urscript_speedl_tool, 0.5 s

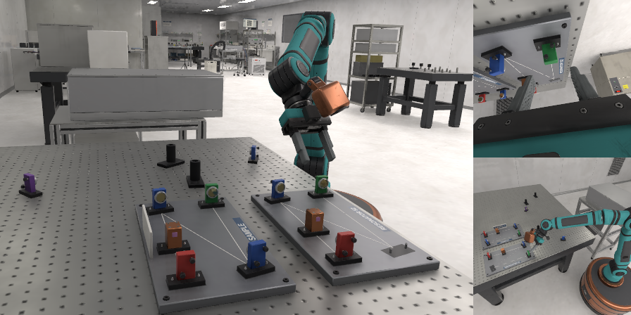R 194 251 946, 27 74 -62, 92 -1 39, 59. Base. Camera 354, 1 26 96, 100 -3 0

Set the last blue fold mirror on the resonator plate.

speedl(in_tool([0.156, -0.002, -0.189, -0.45, 0.01, -0.50]), a=5)
rq_move(117)
set_base([0.000, 0.000, 0.000])
